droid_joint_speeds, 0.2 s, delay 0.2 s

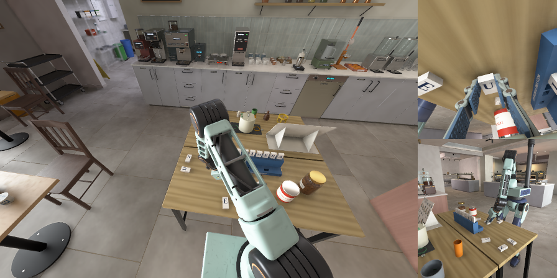R joints -34 64 -7 101 -34 42 -23, 420 53 30, -6 -58 -81, 99 -12 1, 31. Torso joints 379. Base. Camera 1 146 821, 70 9 -71, 13 -99 0

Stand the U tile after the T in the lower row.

[0.17, -0.33, -0.03, 0.28, 0.13, -0.31, 0.17, 0.85, 0.000, 0.000, 0.000, 0.00]
